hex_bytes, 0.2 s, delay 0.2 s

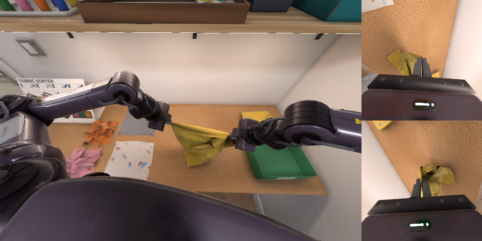R 226 465 255, -9 89 46, -24 42 -87, 4. L -57 465 331, 31 88 35, 24 -43 87, 2. Base. Camera 711, 0 81 59, 100 0 0

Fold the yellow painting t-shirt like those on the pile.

8078017FF800800800FFF7F8800800800800800FFF89261C8E2
